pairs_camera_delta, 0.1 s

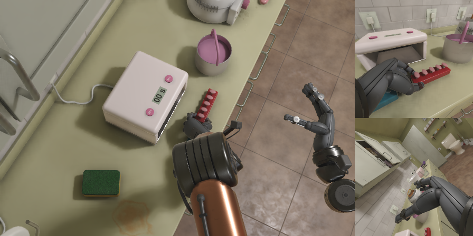R 267 -34 895, -77 -64 5, 60 -69 41, 81, tips 13 -10 103, 18 89 104, 3 90 105, -11 90 102. L 67 0 1159, 25 -31 92, 91 41 -11, 12, tips 13 -22 104, 12 -58 105, 5 -37 59, -8 -34 53. Camera 1934, 5 -38 -92

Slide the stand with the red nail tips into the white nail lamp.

R: position x=+0 y=+0 z=+0 | L: position x=+6 y=+0 z=-13 rotation rx=+0.8 ry=-1.9 rz=-5.2 grip=-12 thumb thumb_x=+4 thumb_y=-37 thumb_z=-18 index index_x=+6 index_y=+35 index_z=-18 middle middle_x=+0 middle_y=+0 middle_z=-3 ring ring_x=+0 ring_y=+0 ring_z=-1
